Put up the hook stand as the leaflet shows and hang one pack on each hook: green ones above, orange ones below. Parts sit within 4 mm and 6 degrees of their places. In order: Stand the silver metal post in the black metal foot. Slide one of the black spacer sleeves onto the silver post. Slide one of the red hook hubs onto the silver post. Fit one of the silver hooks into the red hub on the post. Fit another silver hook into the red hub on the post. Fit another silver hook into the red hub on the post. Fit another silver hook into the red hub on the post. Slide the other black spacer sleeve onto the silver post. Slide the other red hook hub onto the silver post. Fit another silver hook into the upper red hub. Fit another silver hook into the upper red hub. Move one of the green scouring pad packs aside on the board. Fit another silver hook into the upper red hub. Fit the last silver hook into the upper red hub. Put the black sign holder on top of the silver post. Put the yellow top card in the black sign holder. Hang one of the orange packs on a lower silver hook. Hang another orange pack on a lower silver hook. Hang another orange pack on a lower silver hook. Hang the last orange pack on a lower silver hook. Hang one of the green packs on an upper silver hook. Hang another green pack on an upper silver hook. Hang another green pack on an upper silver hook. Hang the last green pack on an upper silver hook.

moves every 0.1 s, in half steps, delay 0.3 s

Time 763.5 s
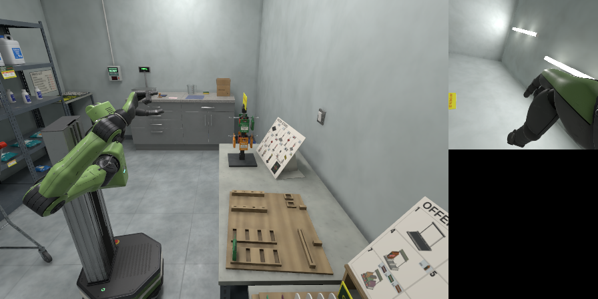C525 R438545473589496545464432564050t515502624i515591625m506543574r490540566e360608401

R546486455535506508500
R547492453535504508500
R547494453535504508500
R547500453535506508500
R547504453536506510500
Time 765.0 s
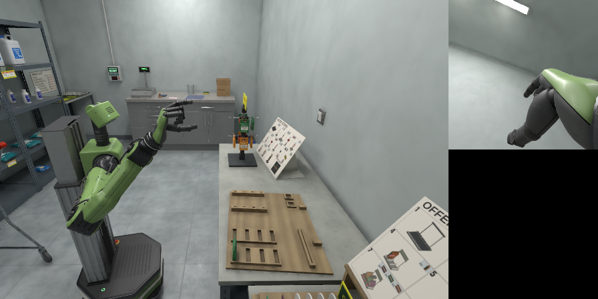C525 R477549432597486521491403477050t515502624i515591625m506543574r490540566e387630402

R547554456534508513500
R544558456532508514500
R542562459532508514500
R538566461532510514500
R538570464532510514500
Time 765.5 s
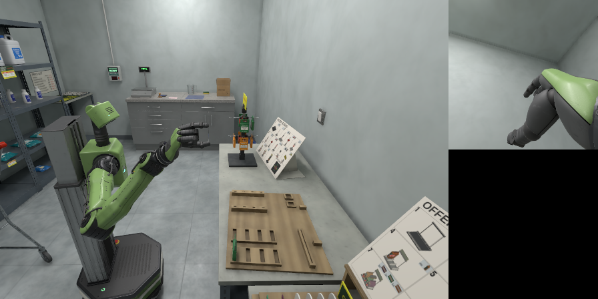C525 R489562419599493511500415448050t515502624i515591625m506543574r490540566e394638405

R538576467531510516500
R534580471531510516500
R531582476531510516500
R529586478531510516500
R527588481531512516500
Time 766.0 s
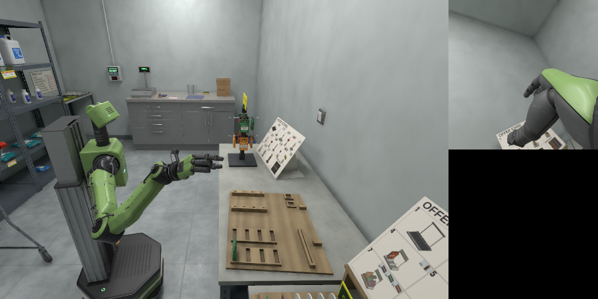C525 R500582409600504502505435424050t515502624i515591625m506543574r490540566e399646409

R524592484531512519500
R522594490531512519500
R518596494529512519500
R514596496529512519500
R511596499529512519500
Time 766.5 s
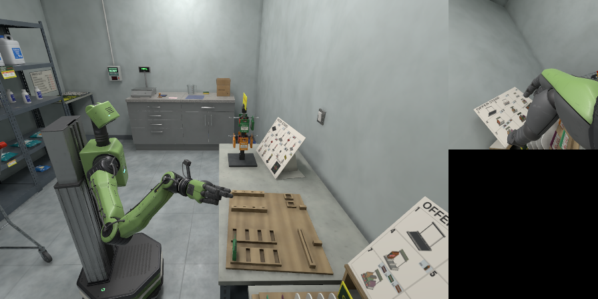C525 R507607403598520496504461408050t515502624i515591625m506543574r490540566e404655413

R509598502527514520500
R505600507527514520500
R501598511527514520500
R498576512520510517500
R498550509513506513500
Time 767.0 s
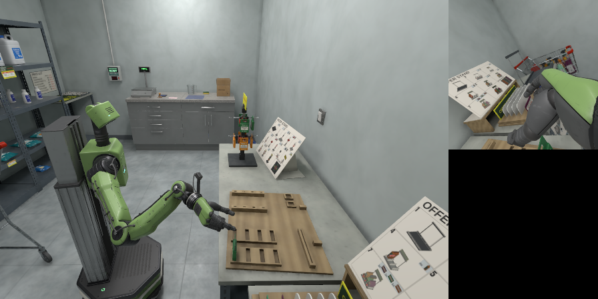C525 R509634403592538492497487401050t515502624i515591625m506543574r490540566e408663420

R499524504
hold
R500500500500500500500
hold
R500500500
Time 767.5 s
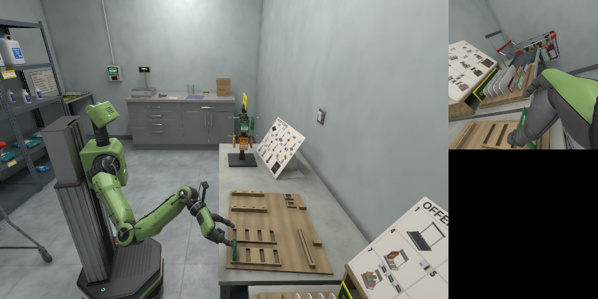C525 R509650405587549492491499400050t515502624i515591625m506543574r490540566e410669425

R508508499501498498500
R514520499500496497500
R510534501
R502542501500498500500
R500538500500498500500
R500532500
R500526500
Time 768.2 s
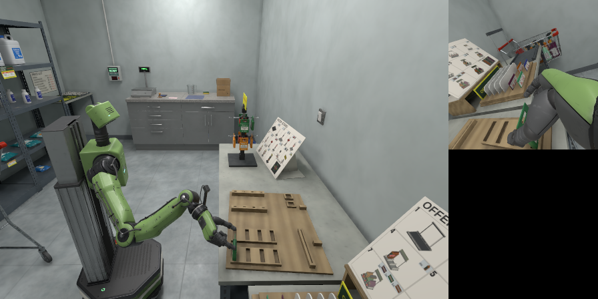C525 R511654405588548494493500400050t515502624i515591625m506543574r490540566e409671425

R500520500500498500500
R500516500
R500512503
R500506503
hold
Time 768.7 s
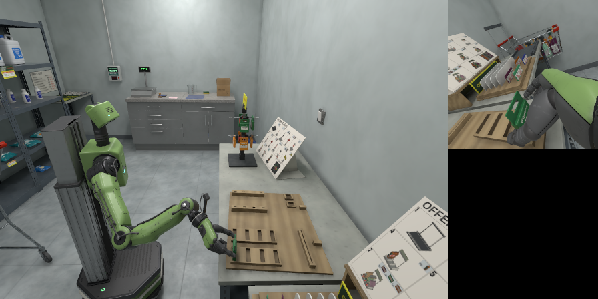C525 R511662405588548495495500400050t515502624i515591625m506543574r490540566e405673423

R500500500
hold
Rt500506500i500495500
hold
Ri500495500
Rt500505500i500495500
Rt500505500i500495500
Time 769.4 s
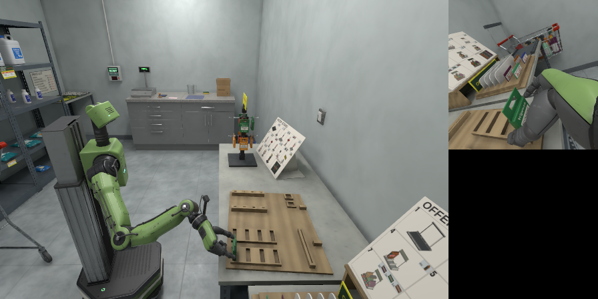C525 R511664405588548496495500400047t515504624i515588625m506543574r490540566e405674423

Ri500495500
Rt500504500i500495500
Rt500503500i500495500
Rt500500501i500499500
Rt500507500i500493500m500500499r500500499
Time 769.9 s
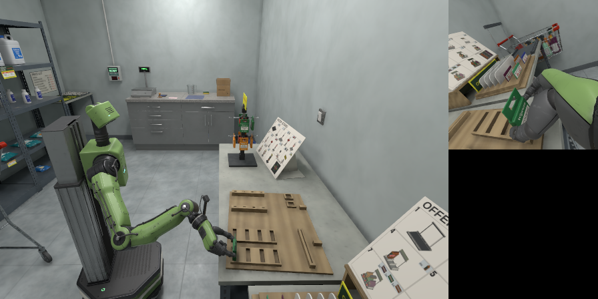C525 R511664405588548496495500400036t515511624i515581625m506543574r490540566e405674423

Rt501514498i501487498m500500497r500500497
Rt501518497i502483497
Rm500500497r500500497
R500498500t501519497i502482497m500500497r500500497
R500488500m500500497
R500474500500502500500m500500497r500500497
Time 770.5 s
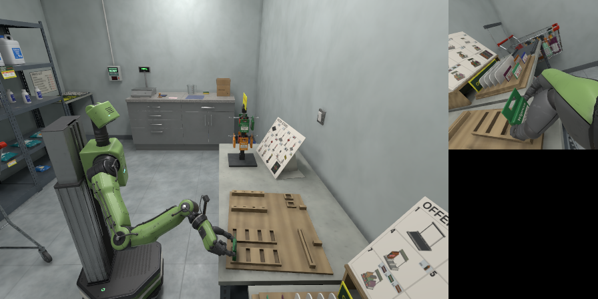C525 R511664405588548496495500400033t515513624i515579625m506544572r490541564e405674423

R499458502m500500497r500501497
R499448502498502499500
R499454502m501500497r500501497
R498468499
R498484499m500500497r500501498
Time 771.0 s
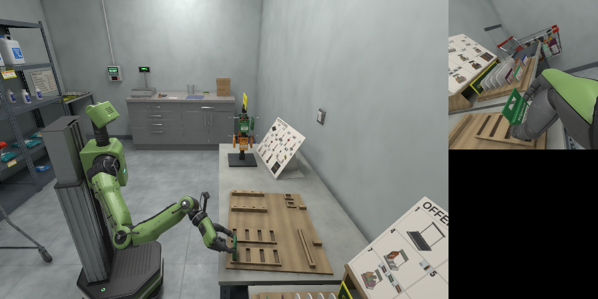C525 R511659405588548494494500400033t515513624i515579625m506544567r490541559e407672424

hold
R500498500500500500500
Rm500501499r500501500
R498494499
R494472495497500497500
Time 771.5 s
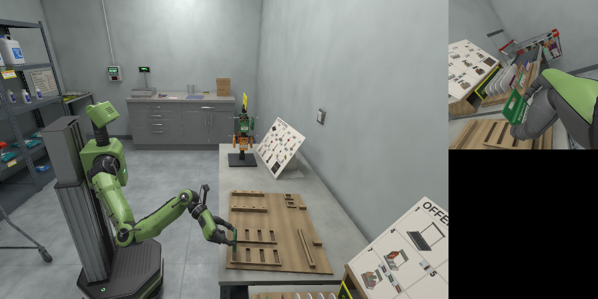C525 R511652405588547494493499400033t515513624i515579625m506544564r490542556e410670425

R489446488493500496500
R483422480490502494500
R478408476486504491500
R471404476486504491500
R467406480486504491500
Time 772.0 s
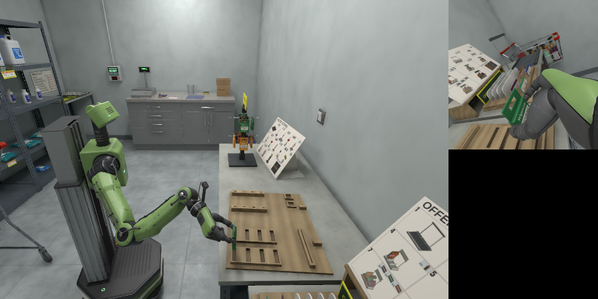C525 R510646404588546492493496400033t515513624i515579625m506545563r490543556e410668424

R464408480486504491500
R461408478486504491500
R458408475486506491500
R454406474486506491500
R448408478486506491500
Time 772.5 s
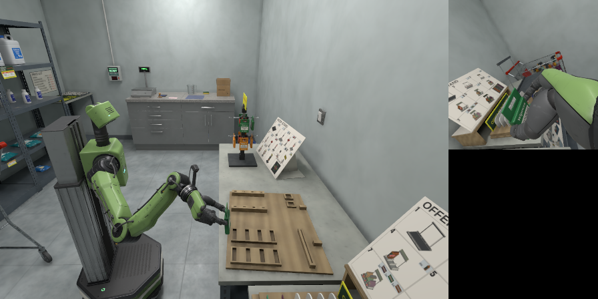C525 R502620397591538484489485402033t515513624i515579625m506545563r490543556e410658418

R443410478486508491500
R437414481486508491500
R433418483486510491500
R430422483488510493500
R428424484488510493500
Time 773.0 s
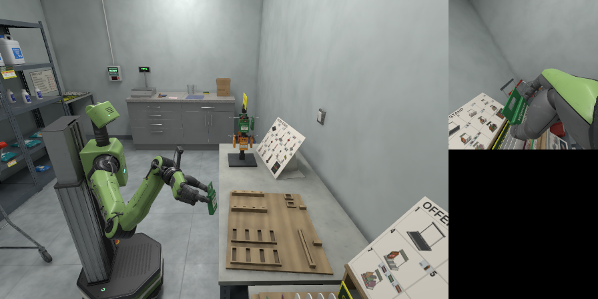C525 R489595390592528474482474405033t515513624i515579625m506545563r490543556e407648414

R425428484488510493500
R422432484488512493500
R419436484490512494500
R416438485490512494500
R414442488490512494500
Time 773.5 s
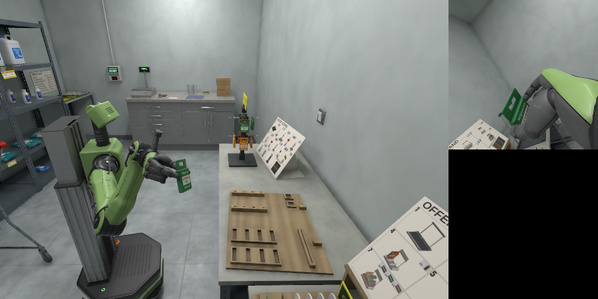C525 R470574385591518463471465411033t515513624i515579625m506545563r490543556e401638409

R411446488490514494500
R409450487491514492500
R407456487492516494500
R405460488492516494500
R406464491492516494500
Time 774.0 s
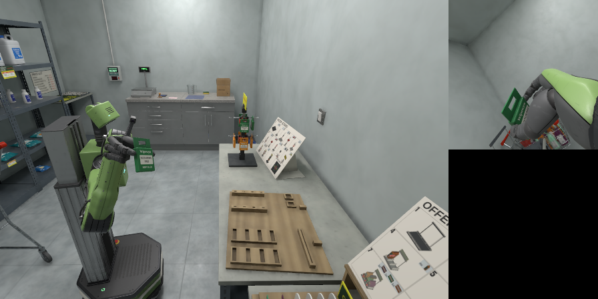C525 R447557381587509452459458419033t515513624i515579625m506545563r490543556e393631404

R403468491494516495500
R399472493494516495500
R396476496494516495500
R398482498494518495500
R399486499495518496500
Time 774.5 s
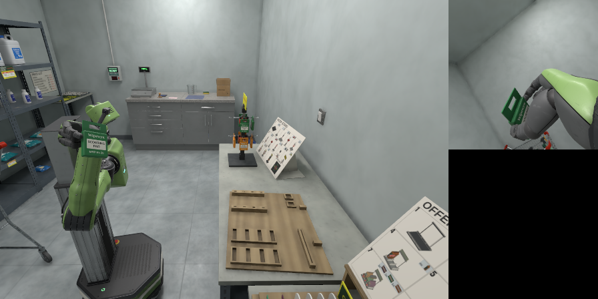C525 R421546378580500439446456429033t515513624i515579625m506545563r490543556e383626401

R398492500495518496500
R399498502498520496500
R399502502500520494500
R397506505501520496500
R397512508500520497500
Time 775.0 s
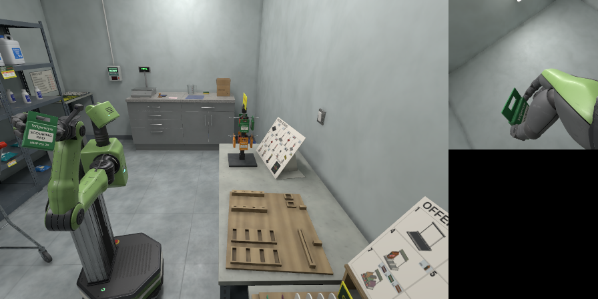C525 R393542377569494428434455440033t515513624i515579625m506545563r490543556e371624399

R398516506501520498500
R401520506503520497500
R401526509504520495500
R402532511505520497500
R403538516505520497500
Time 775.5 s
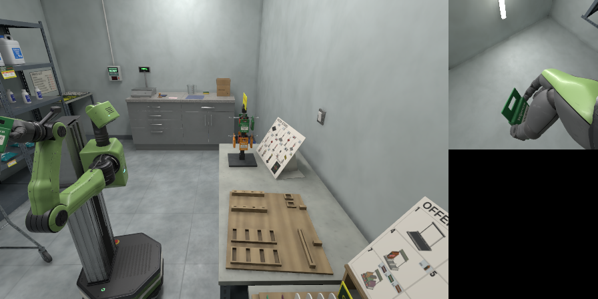C525 R364544377554492416422457454033t515513624i515579625m506545563r490543556e357626398

R406542518505520497500
R409544518507520498500
R412548518510520498500
R414552519510520498500
R416556519510520498500
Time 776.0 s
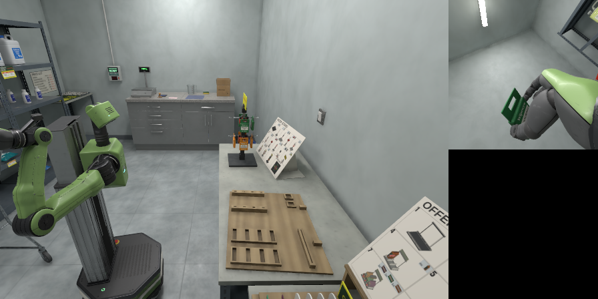C525 R337554380538494408414462467033t515513624i515579625m506545563r490543556e345631399

R419560518513520497500
R424562519513518497500
R427566525514518499500
R437566525515518497500
R451554521513514497500
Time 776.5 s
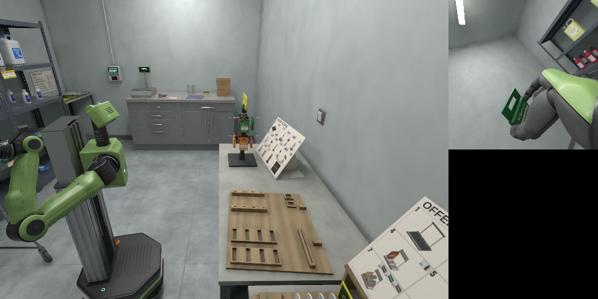C525 R314569385521502402408466480033t515513624i515579625m506545563r490543556e333640402

R466536516508510499500
R484518507t502518497i501482497
hold
hold
hold
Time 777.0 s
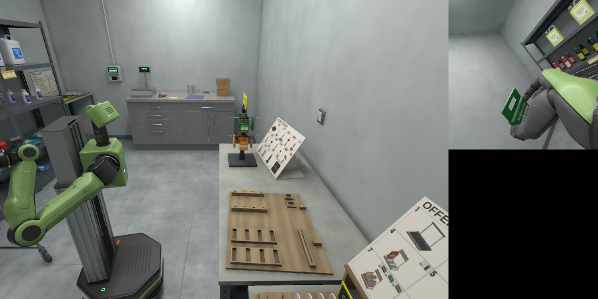C525 R298584391507513401405469489033t515513624i515579625m506545563r490543556e326650407

B500500503
B500500509
B500500518
B500500528
B500500537
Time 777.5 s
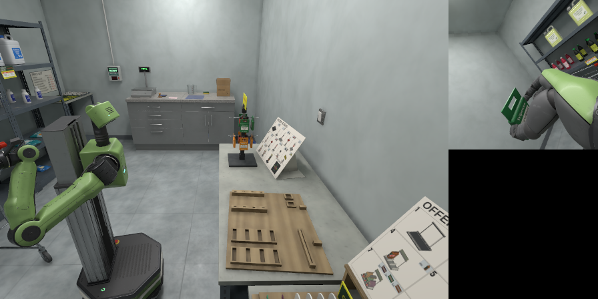C525 R298585391507513401405469489034t516513624i515578625m506545563r490543556e326651407

B500500545
R502500501 B500500552
Rt500519497 B500500559
R502498501 B500500565
R502498501 B500500571
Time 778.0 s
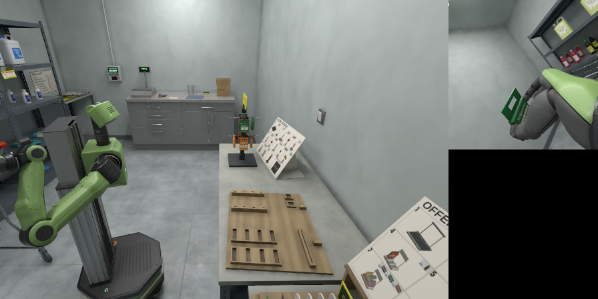C525 R313585388518513403407469479034t516513624i515578625m506545563r490543556e338651407

B500500575
R502500501500500500500 B500500578
B500500581
B500500582
B500500583
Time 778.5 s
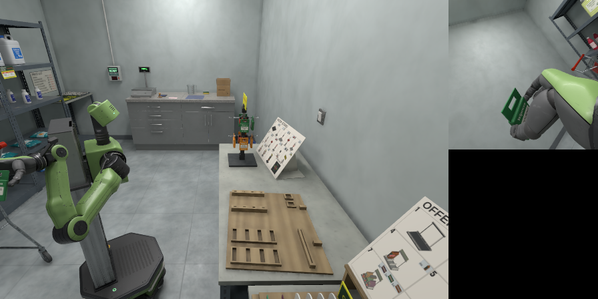C525 R346585387542513410416469456033t515513624i515578625m506545563r490543556e366650412

B500500582
B500500580
B500500576
B500500573
B500500568
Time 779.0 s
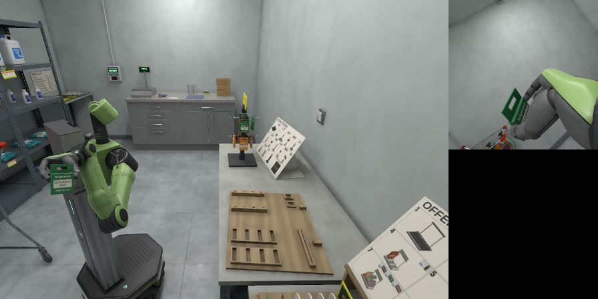C525 R386585397567513427433469432033t515513624i515578625m506545563r490543556e398650427

B500500563
B500500555
B500500548
R498500499 B500500540
Rt500518497 B500500532
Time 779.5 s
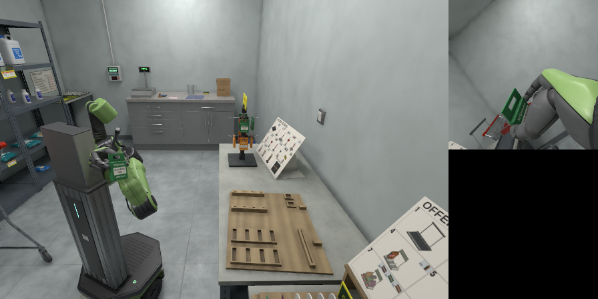C525 R417585416584513448453469417033t515513624i515578625m506545563r490543556e420650447

B500500523
R498500499 B500500514
B500500506
R498500499 B503500501
B509500501
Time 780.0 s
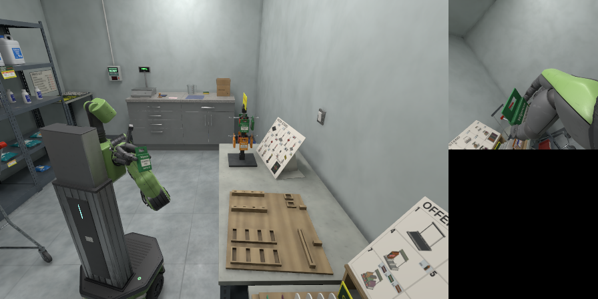C525 R431585429591513460466469411034t515513624i515578625m506545563r490543556e430650461

B516500502
B522500503
B528500504
B534500506
B540500507
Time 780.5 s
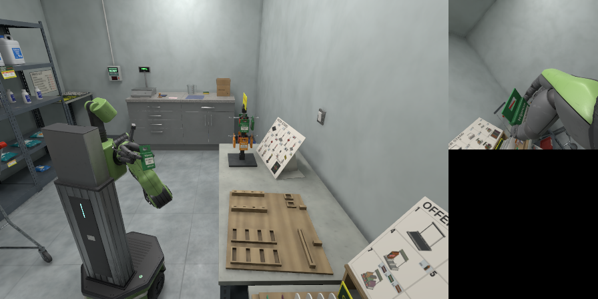C525 R433585433591513461466470411034t514513624i515578625m506545563r490543556e431651465

B544500507
B549501508
B554501509
B558501508
B562500508
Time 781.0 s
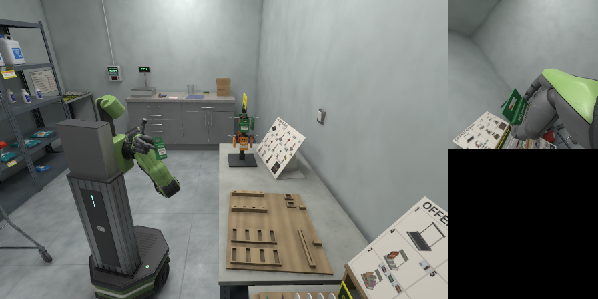C525 R439585454592513463468469410034t514513624i515578625m506545563r490543556e437651486

B565501509
B568501511
B570501511
B572501510
B573501511
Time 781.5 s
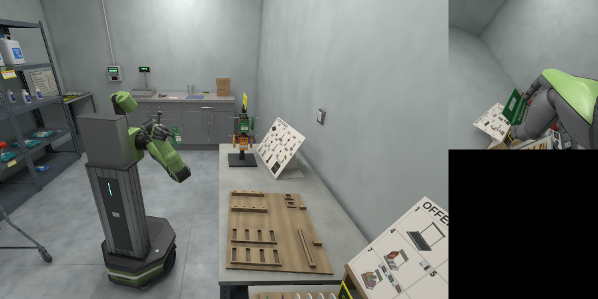C525 R449585489593513466471469409034t514513624i515578625m506545563r490543556e446651521

B574501511
B574501511
B573501511
B572501511
B570501511
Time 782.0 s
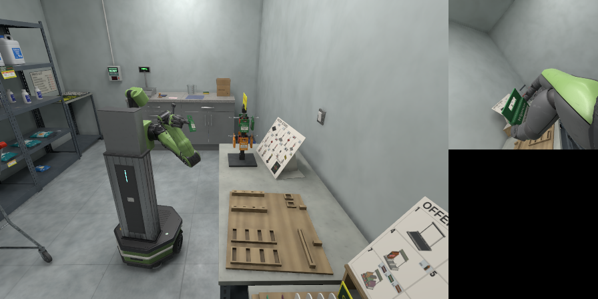C525 R459585532595513470475469408034t514513624i515578625m506545563r490543556e454651564

B569501510
B567501510
B564500509
B560500508
B555500509
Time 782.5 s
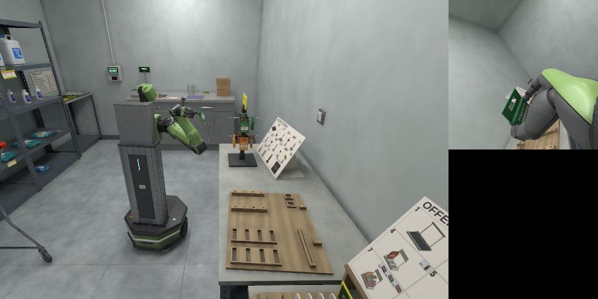C525 R467585575596513474479469407034t514513624i515578625m506545563r490543556e461651606

B551501510
B547500508
B542500506
B536500505
B530500506
